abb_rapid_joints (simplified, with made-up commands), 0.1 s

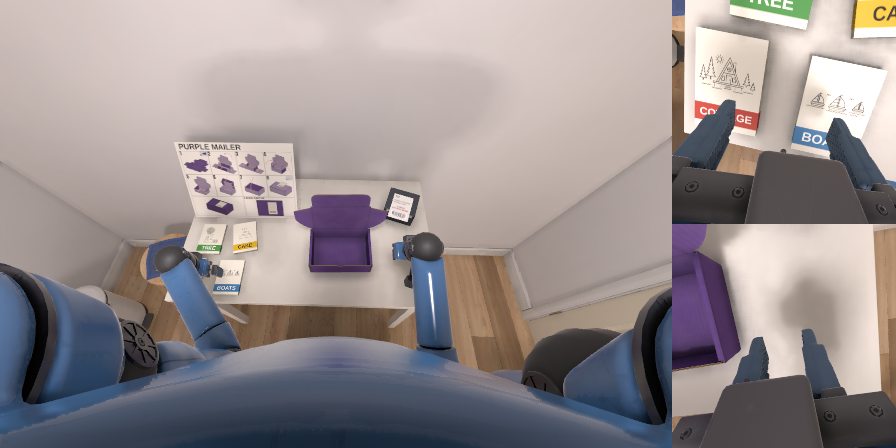R joints -2 -11 117 0 -86 0, 438 -204 931, 34 1 -94, 3 -100 0, 36. L joints 40 -4 102 2 -84 -39, 377 453 875, 20 12 -97, 2 -99 -12, 94. Torso joints 789. Base. Camera 97 2 1699, 50 1 -86, 3 -100 0
T_ROB_R: MoveAbsJ [-1.9,-11.2,116.9,-0.1,-85.6,0.3], v10, fine, tool0;
T_ROB_R: g_MoveTo 36.4;
T_ROB_L: MoveAbsJ [39.7,-4.4,101.6,1.9,-84.1,-39.1], v10, fine, tool0;
T_ROB_L: g_MoveTo 94.0;
Set_torso [789.5];
Set_base [0.0,0.0,0.0];

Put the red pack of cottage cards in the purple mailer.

T_ROB_R: MoveAbsJ [-1.9,-11.2,116.9,-0.1,-85.6,0.4], v10, fine, tool0;
T_ROB_L: MoveAbsJ [45.9,-0.7,96.9,1.2,-84.1,-45.6], v300, fine, tool0;
Set_base [-0.1,0.0,0.0];
